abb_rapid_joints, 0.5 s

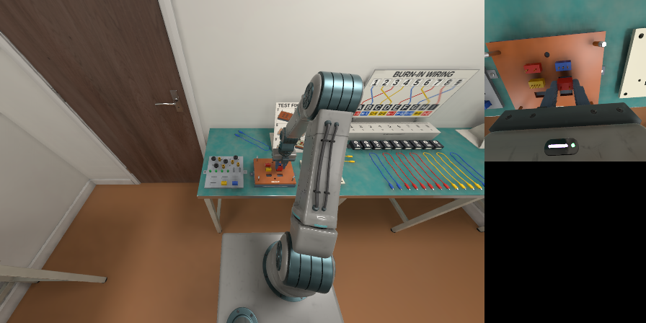R joints 10 40 3 112 -4 29 -4, 529 -64 873, 0 0 -100, -1 -100 0, 29. Torso joints 565. Base. Camera 0 149 1571, 63 -1 -78, -1 -100 0
MoveAbsJ [10.5,39.5,3.4,111.7,-4.3,28.6,-3.7], vmax, fine, tool0;
g_MoveTo 28.8;
Set_torso [565.5];
Set_base [0.0,0.0,0.0];

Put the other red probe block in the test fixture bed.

MoveAbsJ [10.4,40.6,3.2,111.7,-4.4,27.7,-3.6], vmax, fine, tool0;
g_MoveTo 19.8;
